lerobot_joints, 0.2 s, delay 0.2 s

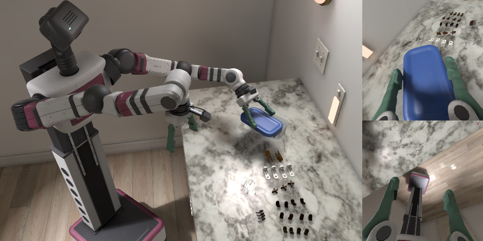R joints 112 1 3 -156 109 -156, 525 47 305, 0 0 -100, 0 -100 0, 100. L joints 24 56 59 -97 48 -39, 593 457 116, 81 -15 -57, -18 -98 1, 96. Torso joints 808. Camera 1071 -540 1104, -50 54 -67, 77 63 -7
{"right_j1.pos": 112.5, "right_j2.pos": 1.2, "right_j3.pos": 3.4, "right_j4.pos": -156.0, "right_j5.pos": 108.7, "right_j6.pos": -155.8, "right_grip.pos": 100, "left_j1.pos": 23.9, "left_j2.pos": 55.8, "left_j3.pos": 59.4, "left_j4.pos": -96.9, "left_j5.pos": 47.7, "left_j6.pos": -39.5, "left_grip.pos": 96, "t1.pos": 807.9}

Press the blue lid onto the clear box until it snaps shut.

{"right_j1.pos": 113.1, "right_j2.pos": 1.2, "right_j3.pos": 2.1, "right_j4.pos": -156.0, "right_j5.pos": 108.1, "right_j6.pos": -156.2, "right_grip.pos": 100, "left_j1.pos": 27.3, "left_j2.pos": 58.4, "left_j3.pos": 47.9, "left_j4.pos": -94.2, "left_j5.pos": 45.8, "left_j6.pos": -43.5, "left_grip.pos": 89, "t1.pos": 807.9}
